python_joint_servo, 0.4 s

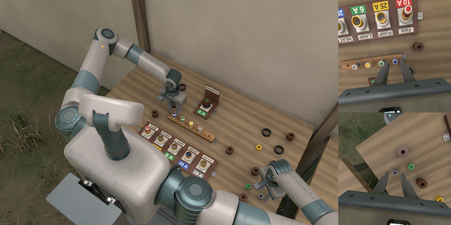R joints 75 78 -106 127 68 -68 93, 397 -426 53, 0 0 -100, 64 77 0, 44. L joints 92 32 -118 110 82 -64 79, 542 148 78, 0 0 -100, 0 100 0, 39. Torso joints 824. Base. Camera -150 -356 1292, 45 35 -82, 56 -82 -4
right.servo_j([1.313, 1.363, -1.844, 2.208, 1.188, -1.189, 1.620])
right.gripper.move(0.044)
left.servo_j([1.612, 0.552, -2.061, 1.914, 1.435, -1.115, 1.387])
left.gripper.move(0.039)
torso.move(0.824)
base.move(0.000, 0.000, 0.000)

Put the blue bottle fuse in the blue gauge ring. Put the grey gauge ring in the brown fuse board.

right.servo_j([1.312, 1.359, -1.844, 2.209, 1.187, -1.190, 1.625])
left.servo_j([1.611, 0.556, -2.062, 1.914, 1.434, -1.114, 1.384])
